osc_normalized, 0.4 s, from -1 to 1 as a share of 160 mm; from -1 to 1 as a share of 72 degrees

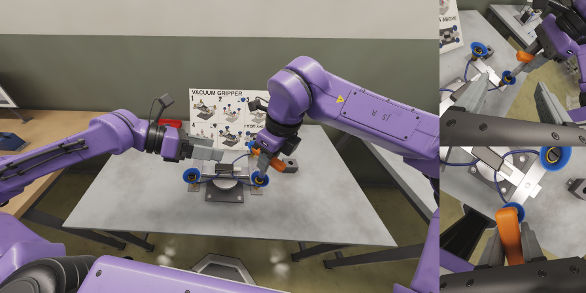R 384 -77 274, 0 0 -100, 77 -64 0, 28. L 374 70 315, 28 -87 -40, -78 -45 44, 74. Base. Head 9 48. Camera 128 13 600, 67 11 -74, 16 -99 0

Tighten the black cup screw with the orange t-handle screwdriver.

[-0.001, 0.002, -0.001, 0.001, -0.001, -0.660, 1.00, 0.000, 0.000, 0.000, 0.000, 0.000, 0.000, -0.57, 0.000, 0.000, 0.000, 0.000, 0.000]
